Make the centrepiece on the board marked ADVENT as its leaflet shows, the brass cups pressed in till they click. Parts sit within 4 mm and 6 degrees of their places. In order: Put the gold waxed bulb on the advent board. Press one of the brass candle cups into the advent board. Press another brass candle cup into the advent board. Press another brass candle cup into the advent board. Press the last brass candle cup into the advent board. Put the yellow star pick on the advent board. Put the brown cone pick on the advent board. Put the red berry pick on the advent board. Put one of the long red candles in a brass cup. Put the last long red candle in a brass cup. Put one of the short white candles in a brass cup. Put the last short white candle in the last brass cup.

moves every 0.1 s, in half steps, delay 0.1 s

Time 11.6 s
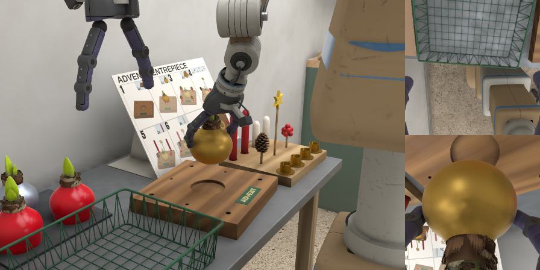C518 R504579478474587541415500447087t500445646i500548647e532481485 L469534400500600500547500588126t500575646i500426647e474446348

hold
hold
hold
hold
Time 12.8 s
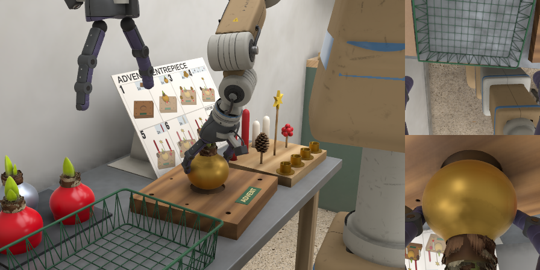C518 R502596478474587542415500447087t500445646i500548647e532495482 L470533399500600500547500588126t500575646i500426647e474446347

hold
hold
R504498498
hold
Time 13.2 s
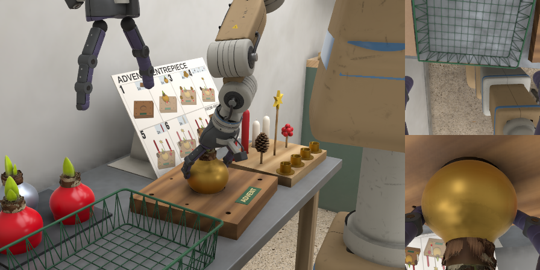C518 R502598478474587541415500447086t500445646i500548647e532496482 L470533399500600500547500588126t500575646i500426647e474446347

R504500498t500520500i500470496
R504502498t500507501i500490500
Rt500499500i500501500
R504502498t500497500i500503500
Rt500496499i500505500
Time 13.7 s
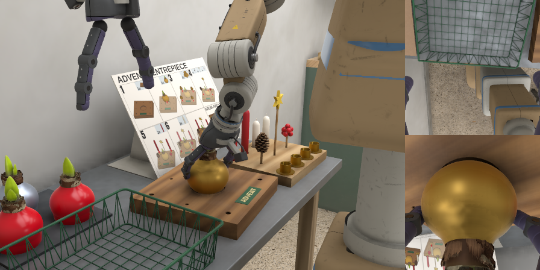C518 R503598478474587541415499447091t500442646i500550647e532497482 L470533399500600500547500588126t500575646i500426647e474446347

Rt500488499i500516500
Rt500490500
R502496500t500496500i500509499
R502494500t500502500
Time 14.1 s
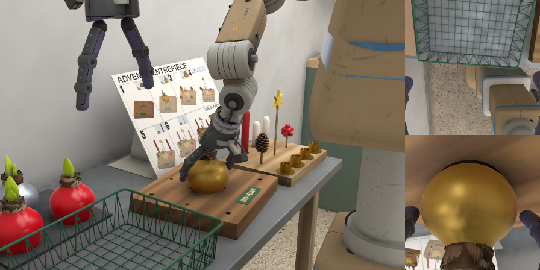C518 R503599478474587541415500447116t500431646i500565647e532497482 L470534399500600500547500588126t500575646i500426647e474446347

R505484494496502498500
R512472485491506495500
R526468467489508495500
R536466452489508495500
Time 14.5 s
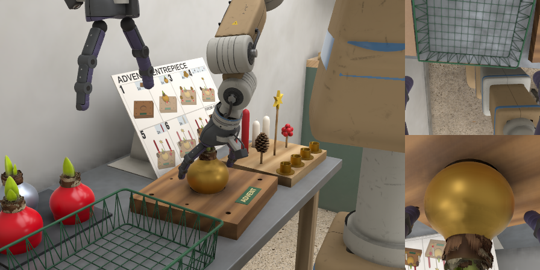C518 R504595476477589538414499449114t500434646i500565646e532493483 L470533399500600500547500588126t500575646i500426647e474446347

R538468448491506495500
R533468453492506495500e492476483
R524472468e492474483
R514480483e493476487
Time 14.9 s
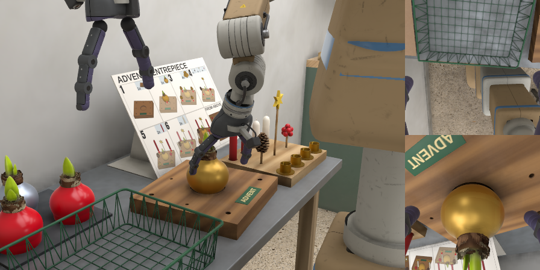C518 R510589467481592534412499453114t500434646i500565646e531490481 L470533399500600500547500588126t500575646i500426647e474446347

R507488493e497486494
Re498492498
hold
hold
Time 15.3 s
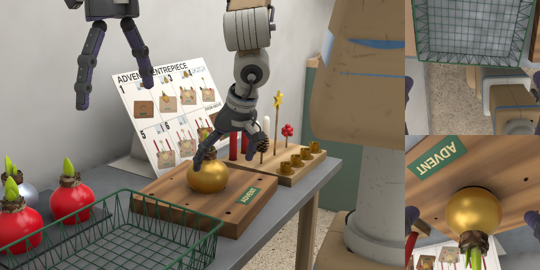C518 R512587464482593533412499453114t500434646i500565646e530487479 L470534399500600500547500588126t500575646i500426647e473446348

R519490512498500500500t500506500i500493500
R539486528t500512500i500487500
R559486547498502500500t500511500i500487500
R576490559496502498500t500508500i500487500
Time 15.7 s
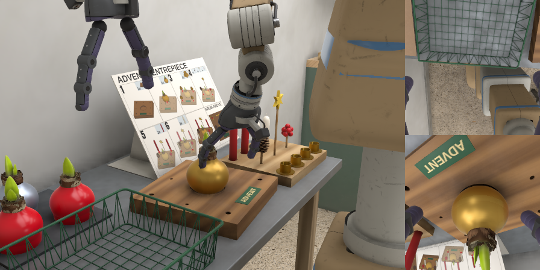C518 R517585468482593532412499453096t500443646i500556646e532485486 L470534399500600500547500588126t500575646i500426647e473446347

R584494564494504495500t500505500i500487500
R587498568492506495500t500504500i500487500e549488584
R583508572492506495500t500506500i500487500e562498595
R576520573492506495500t500508500i500489500e583516602
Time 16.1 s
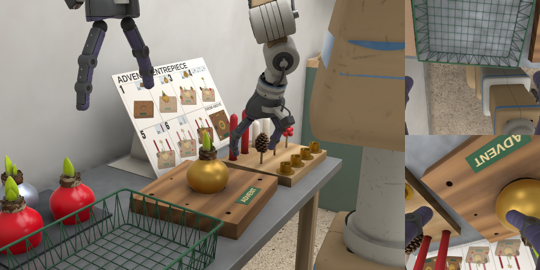C518 R534585482485595529410499456074t500450646i500541646e542484503 L470534399500600500547500588126t500575646i500426647e474447347

R570528574492504495500t500509500i500495500e615536609
R570532574494504497500t500509500i500496500e641552606
R563530569496502498500t500511500e648550585
R554528558496502498500t500504500i500491499e631536557
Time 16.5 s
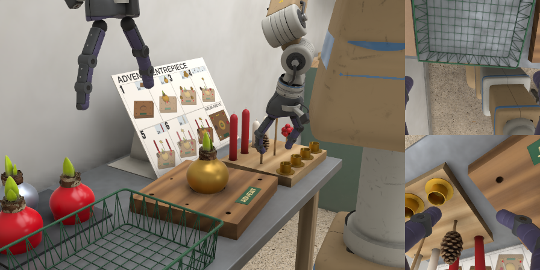C518 R548591497488596524409499459055t500461646i500533646e569493524 L470533400500600500547500588126t500575646i500426647e473446347

R534520538t500503500i500499500e587520530
R520516520t500506499i500492499e551516512
Rt500503500i500503501e524510505
R502500500
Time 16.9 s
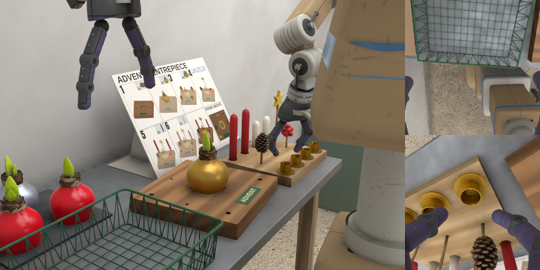C518 R555596505489597523409500459042t500468646i500527646e582496528 L470533400500600500547500588126t500575646i500426647e474447347

hold
Ri500502500
R502498498t500505500i500495500
R502510496
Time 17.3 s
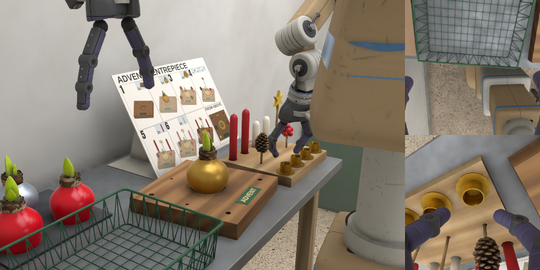C518 R554596505489597523409499459046t500468646i500531647e583497528 L470533400500600500547500588126t500575646i500426647e474446348

R502524496t500505500i500495500
R502532496t500505500i500495500
R502534496t500505500i500495500
R500530496t500505500i500495500
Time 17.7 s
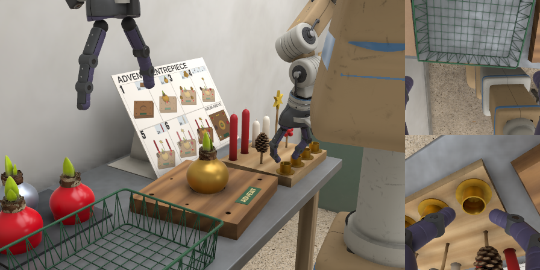C518 R555602505489597523409500459032t500475646i500524647e583501528 L470533400500600500547500588126t500575646i500426647e474446347

R500520496t500505500i500495500
R500508496t500505500i500500499
Rt500506498i500489497
Rt500512495i500479492
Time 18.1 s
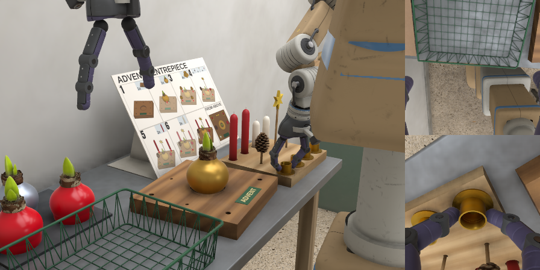C518 R555606505489597523409500459026t500479646i500522647e583503527 L470533400500600500547500588126t500575646i500426647e474446347

R502498498t500517492i500471487
R502498498t500518492i500472487
R502494498t500519492i500471487
R502476496
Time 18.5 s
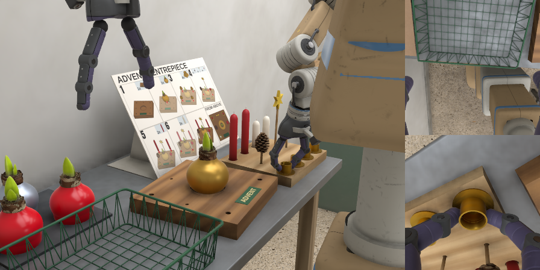C518 R555606505489597523409499459022t500481645i500520646e583503527 L470533400500600500547500588126t500575646i500426647e474446347

R500456496502498500500i500470486
R490448497502496500500t500519492i500469486
R478448498500492500500t500520491i500469485e480464500
R460452496500480500500
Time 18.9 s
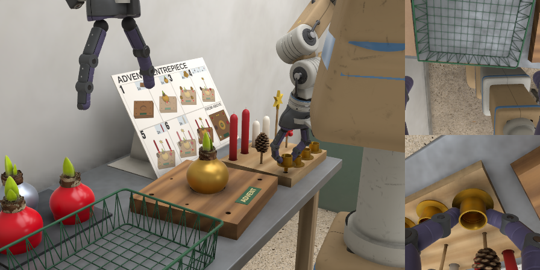C518 R553598505488597523410499457022t500481645i500519646e582497528 L470533400500600500547500588126t500575646i500426647e474446347

R444456496500468498500
R424454496500464498500
R410452498500464500500
R404452497502468500500
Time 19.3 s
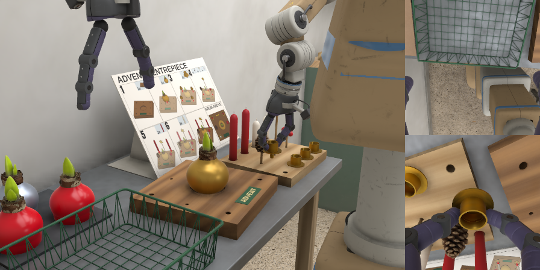C518 R540589504484597520421500438022t500481645i500519646e576490527 L470533400500600500547500588126t500575646i500426647e474446348

R400452495502470500500
R399456489500472500500e444470476
R397462485500474502500e443474474
R398470475500474502500e437482465
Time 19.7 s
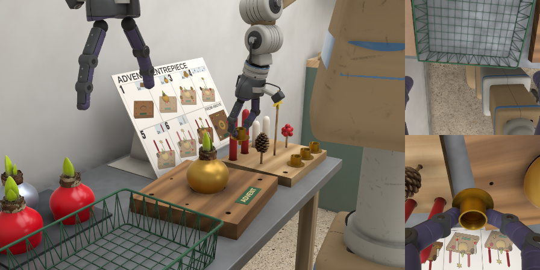C518 R519580503480597516436500423022t500481645i500519646e565484522 L470533400500600500547500588126t500575646i500426647e474446348

R397478464500474500500
R405490453500476500500
R408500443500476502500
R415510434502476502500
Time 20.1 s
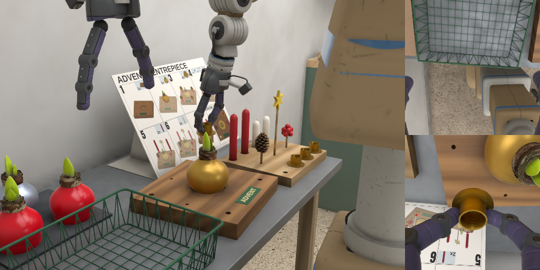C518 R497577495478597512451500413022t500481645i500519646e550484512 L470533400500600500547500588126t500575646i500426647e473446348

R424518427502476502500
R428528422500476502500
R434534420500476502500
R447534430502478502500e454528421
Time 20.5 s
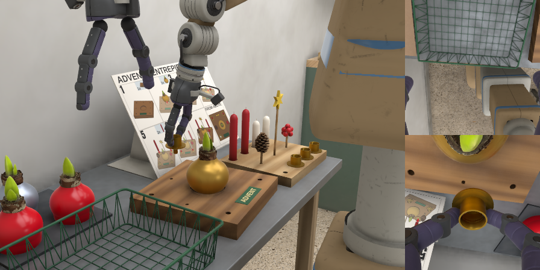C518 R481582480476597508467499405022t500481645i500519646e538490496 L470533399500600500547500588126t500575646i500426647e473446347

R456532439502482502500e464528426
R472524459500488502500e478524447
R487518474500496502500
R497508490
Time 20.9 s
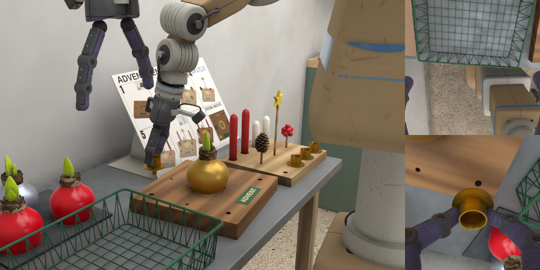C518 R473588469476597505478500402022t500481645i500519646e533493486 L470533399500600500547500588126t500575646i500426647e474446347

hold
R504498500
hold
R502498500
